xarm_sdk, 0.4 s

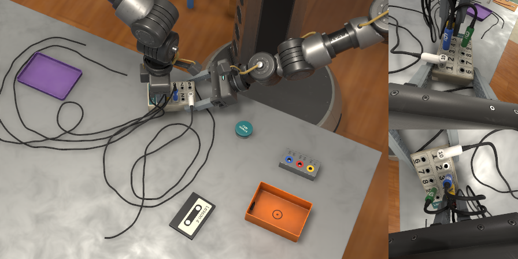R 371 -441 61, 0 0 -100, 99 -12 0, 12. L 359 -367 25, -11 -88 -46, -99 12 0, 70. Camera 1243 -545 1395, -49 11 -86, 18 98 2
right.set_servo_cartesian([371.4, -441.0, 61.4, -179.9, 0.0, 83.2])
right.set_gripper_position(92)
left.set_servo_cartesian([359.0, -367.1, 24.5, 179.7, -62.5, -96.7])
left.set_gripper_position(539)

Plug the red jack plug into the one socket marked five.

right.set_servo_cartesian([372.2, -440.7, 62.6, -179.9, 0.0, 83.1])
right.set_gripper_position(193)
left.set_servo_cartesian([359.5, -366.0, 20.4, 180.3, -62.0, -97.4])
left.set_gripper_position(386)
